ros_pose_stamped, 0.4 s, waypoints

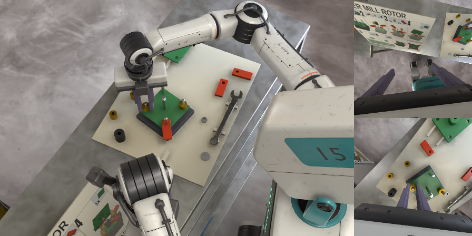R 506 -288 79, 0 0 -100, -94 -34 0, 20. L 353 118 346, 0 0 -100, 0 -100 0, 128. Base. Camera 235 343 1221, 14 -47 -87, -97 -23 -3
right_pose: {position: {x: 0.5063, y: -0.2877, z: 0.0791}, orientation: {x: -0.819, y: 0.573, z: 0.000, w: 0.000}}
right_gripper: {position: 0.0199}
left_pose: {position: {x: 0.3534, y: 0.1179, z: 0.3463}, orientation: {x: 1.000, y: 0.000, z: 0.000, w: 0.001}}
left_gripper: {position: 0.1280}
base: {forward: 0.0000, left: 0.0000, turn_left: 0.000}

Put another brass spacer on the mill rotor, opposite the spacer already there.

right_pose: {position: {x: 0.5063, y: -0.2877, z: 0.0684}, orientation: {x: -0.819, y: 0.573, z: 0.000, w: 0.001}}
right_gripper: {position: 0.0459}
base: {forward: -0.0002, left: 0.0000, turn_left: 0.000}
